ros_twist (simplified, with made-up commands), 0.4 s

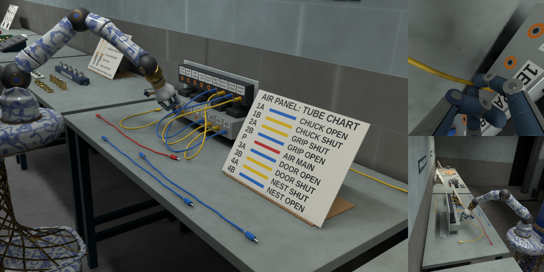R 618 -290 73, 51 -1 -86, 86 0 51, 15, tips 0 28 102, 8 -1 143, -9 -1 143. Base. Camera -287 -1720 609, 56 75 -36, 81 -59 2

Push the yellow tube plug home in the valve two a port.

twist: {linear: {x: 0.000, y: 0.000, z: 0.000}, angular: {x: 0.00, y: 0.00, z: 0.00}}
gripper: {position: 0.023}
thumb: {thumb_x: 0.000, thumb_y: 0.000, thumb_z: 0.000}
index: {index_x: 0.066, index_y: 0.021, index_z: 0.024}
middle: {middle_x: -0.065, middle_y: 0.016, middle_z: 0.020}
cmd_vel: {linear: {x: 0.000, y: 0.000}, angular: {z: 0.000}}
